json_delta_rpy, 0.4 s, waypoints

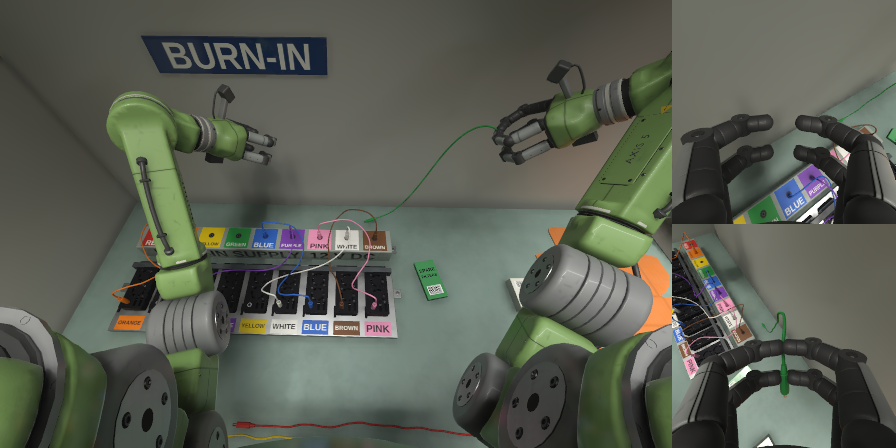R 549 -308 367, 41 53 -74, 84 -54 8, 0, tips 18 -6 130, 18 6 130, -18 10 129, -18 -10 129. L 598 181 312, 65 -41 -64, -53 -85 0, 21, tips 19 18 131, 18 -19 130, -18 -19 130, -18 19 131. Base. Camera 105 1 712, 57 1 -82, 2 -100 0

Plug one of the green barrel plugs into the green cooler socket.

{"right": {"position": {"x": -13.1, "y": 14.6, "z": 98.6}, "rotation": {"roll": 12.3, "pitch": -4.3, "yaw": -8.2}, "thumb": {"thumb_x": 0.1, "thumb_y": 17.0, "thumb_z": -13.2}, "index": {"index_x": 0.0, "index_y": -26.0, "index_z": -22.3}, "middle": {"middle_x": 0.0, "middle_y": -25.3, "middle_z": -19.4}, "ring": {"ring_x": 0.0, "ring_y": 25.3, "ring_z": -19.3}}, "left": {"position": {"x": 0.2, "y": 0.0, "z": -0.1}, "grip": 0.16, "thumb": {"thumb_x": 0.0, "thumb_y": -0.1, "thumb_z": 0.0}, "index": {"index_x": 0.0, "index_y": 0.6, "index_z": -0.3}, "middle": {"middle_x": 0.0, "middle_y": -0.5, "middle_z": -0.1}, "ring": {"ring_x": 0.0, "ring_y": -0.2, "ring_z": -0.1}}, "base": {"forward": -0.2, "left": 0.2, "turn_left": 0.0}}
